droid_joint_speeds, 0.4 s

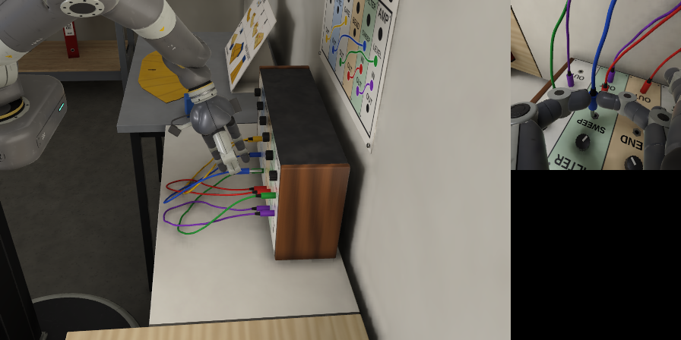R joints 39 54 66 129 -124 79 -29, 557 33 159, 39 -30 -87, -7 93 -35, 5, tips 0 -18 159, 30 95 176, 0 10 161, -30 95 176. Torso joints 841. Camera 563 -949 835, 3 82 -57, 100 -2 3

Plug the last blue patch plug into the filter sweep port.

[-0.05, 0.06, -0.07, -0.05, -0.06, -0.01, 0.02, 1.00, 0.000, 0.000, 0.000, 0.000, 0.000, 0.000, 0.000, 0.000, 0.000, 0.000, 0.000, 0.000, -0.003]
